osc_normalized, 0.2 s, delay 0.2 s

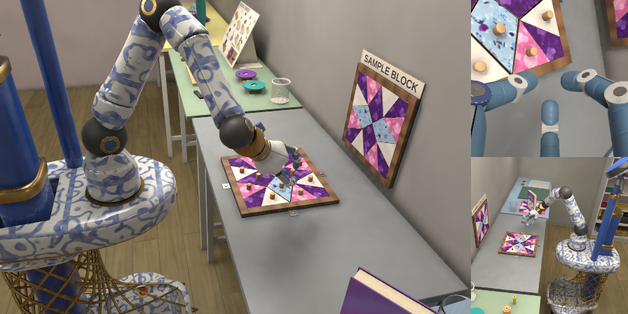R 518 -143 132, 67 26 -70, 63 -69 35, 27, tips 0 -21 147, 18 11 147, -18 11 147. Base. Camera 166 -861 685, 23 81 -55, 97 -26 2

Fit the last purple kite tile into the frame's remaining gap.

[0.001, -0.007, -0.002, 0.000, 0.000, 0.000, 0.63, 0.000, 0.000, 0.000, 0.000, 0.000, 0.000, 0.000, 0.000, 0.000, 0.000, 0.000, 0.000]
